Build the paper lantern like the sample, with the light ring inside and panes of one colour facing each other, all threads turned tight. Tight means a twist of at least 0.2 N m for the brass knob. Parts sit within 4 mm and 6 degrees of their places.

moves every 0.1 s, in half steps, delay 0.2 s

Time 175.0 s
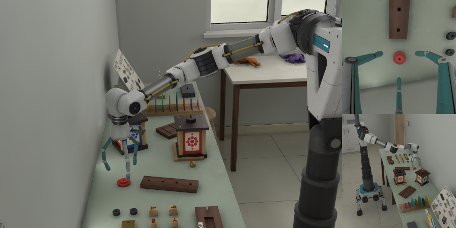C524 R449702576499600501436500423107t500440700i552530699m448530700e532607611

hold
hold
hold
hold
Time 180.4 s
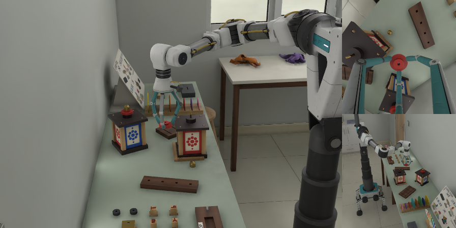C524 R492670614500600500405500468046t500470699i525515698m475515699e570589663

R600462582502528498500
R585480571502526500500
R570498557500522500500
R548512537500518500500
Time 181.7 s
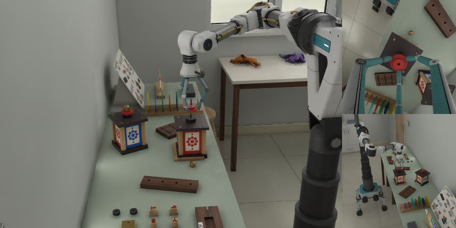C524 R518664637501600500400501494046t500470699i525515698m475515699e599575675

hold
R501498496i490491498m511492497
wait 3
R500504498
R500510498i488492497
R500516498
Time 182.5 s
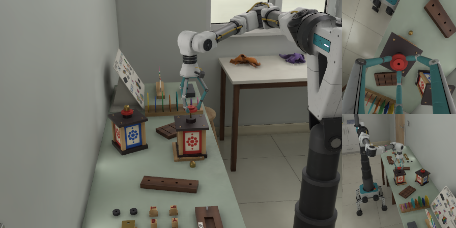C524 R517664636501600500400501494046t500470699i526514699m475515698e599575675

R500516498
hold
hold
hold
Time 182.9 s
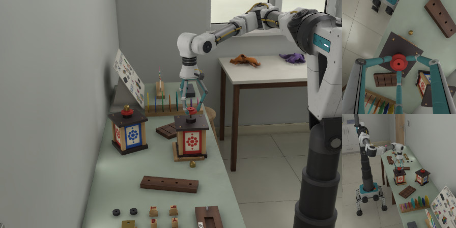C524 R517667636501600500400501494046t500470699i525515699m475515699e598576675

hold
R502508498
R502516498
R504524497
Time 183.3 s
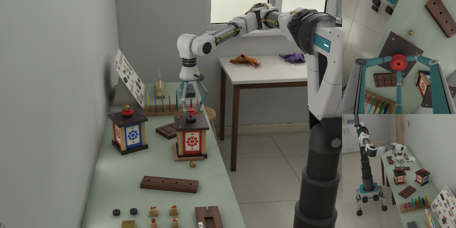C524 R517667636501600500400501494046t500470699i525515699m475515699e598576675

R504526497
R504524497
R502518498
R502510498500500502500
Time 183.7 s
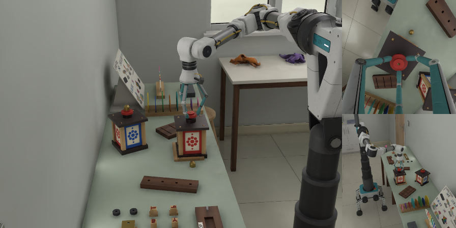C524 R517671636501600500400501494046t500470699i525515699m475515699e597577675

Rm510491498
hold
hold
hold
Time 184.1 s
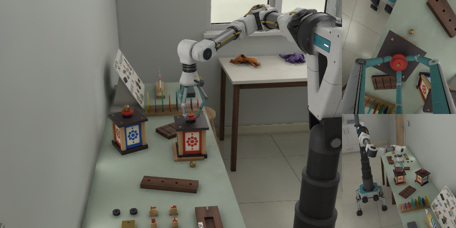C524 R517673636500600500400500494046t500470699i525515699m475515699e597577675

Rt500505499i494496498m505496498
Rt500501500i500500501m501500500
Rt500499500i501500500m499500500
Rt500498500i501501500m499501500
Rt500498500i502501500m498501500
Rt500498500i502501500m498501500
Rt500494500i506503500m493503500
Ri506503500m494503500
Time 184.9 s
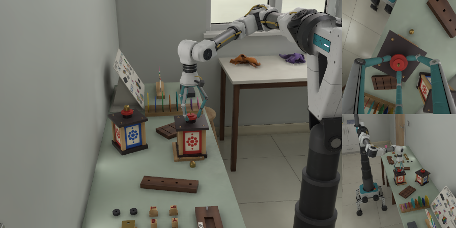C524 R517673636500600500400500494051t500467699i527516699m473516699e597577675

hold
hold
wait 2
R502478498
R501458496t500508499i488493498m511494498
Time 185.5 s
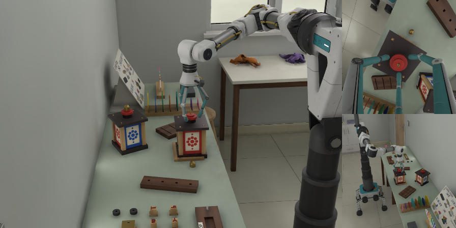C524 R517673636500600500400500494064t500461699i533519699m467519699e597577675

R501432485500496500500t500501500i498499500m502499500
R499418465500492500500t500506500i493496499m507496499
R496434429500486500500t500499501i504502501m497502501
R495466393500480500500
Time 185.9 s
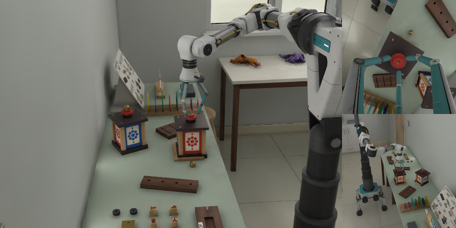C524 R517667636500600500400500493053t500465699i528516699m472516698e598576675

R494504367500476500500e426534478
R495534358500472500500
R496560366500468500500
R501582380500464500500
